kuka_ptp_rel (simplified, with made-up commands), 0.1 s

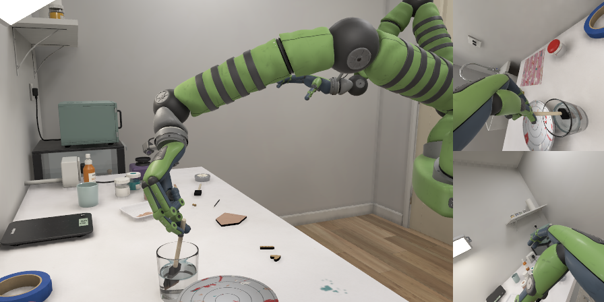R joints -7 14 -2 142 -19 -58 52, 586 -85 378, 52 80 -30, 84 -41 36, 118, tips 15 -28 141, 23 110 144, 6 110 144. L joints 37 52 20 58 100 -85 -103, 592 703 147, -46 2 -89, -5 -100 0, 0, tips 17 -37 145, 15 -57 144, 7 -33 73. Torso joints 464. Camera 258 1266 400, 40 -90 -17, -92 -40 -1

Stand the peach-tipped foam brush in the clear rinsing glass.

L: PTP_REL {A1 0.00, A2 -0.01, A3 -0.01, A4 0.06, A5 0.00, A6 0.01, A7 0.05}
